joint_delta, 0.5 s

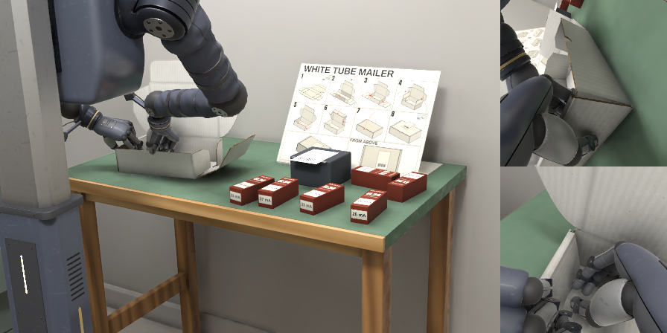R joints 47 1 -82 71 19 -51 88, 520 169 823, -8 42 -91, 100 5 -7, 7, tips 15 36 124, 24 58 125, 6 58 125, -10 41 66, -22 39 60. L joints 8 48 -31 97 93 -43 -100, 469 199 833, 48 -19 -86, 6 98 -19, 13, tips 15 -30 124, 22 -60 124, 2 -57 123, -10 -44 55, -22 -42 51. Torso joints 780. Base. Camera -1080 -984 1355, 85 44 -28, 45 -89 -4

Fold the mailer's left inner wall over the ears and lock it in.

R500499500499501499499501t500500500i500500500r500500500l500500500 L522514449578228517773502t500502500i500498500m500498500r500501501l501500501 B500500500
